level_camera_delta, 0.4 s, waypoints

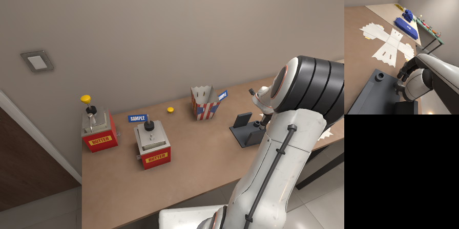R 503 711 546, 0 100 0, 99 0 15, 24, tips 21 45 175, 33 91 177, 9 90 177, -14 57 93, -30 56 84. Base. Head -4 47. Camera 1565, 0 73 68, 100 0 0

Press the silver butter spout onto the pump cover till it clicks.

R500520500500500500494t500500501i500495501m500495501r500500501l500500501 B500501500
